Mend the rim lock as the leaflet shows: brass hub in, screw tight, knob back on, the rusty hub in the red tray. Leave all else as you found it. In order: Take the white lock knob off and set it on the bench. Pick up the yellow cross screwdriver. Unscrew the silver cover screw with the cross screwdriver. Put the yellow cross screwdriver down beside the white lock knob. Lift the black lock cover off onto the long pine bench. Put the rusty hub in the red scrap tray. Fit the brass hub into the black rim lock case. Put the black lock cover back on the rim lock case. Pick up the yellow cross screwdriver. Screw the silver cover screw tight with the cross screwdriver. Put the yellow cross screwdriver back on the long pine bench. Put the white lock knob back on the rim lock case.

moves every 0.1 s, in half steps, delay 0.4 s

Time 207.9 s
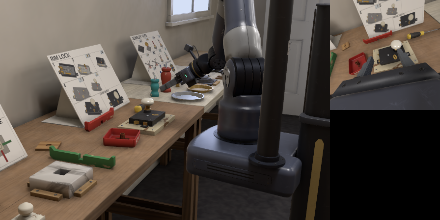C516 R500586630421553530535499594070e551477582

hold
hold
hold
hold
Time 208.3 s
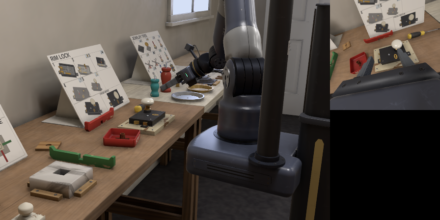C516 R500585630421553530535499594070e551476581

hold
hold
hold
hold
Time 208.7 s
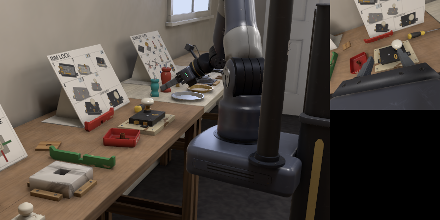C516 R500585630421553530535499594070e551476581

hold
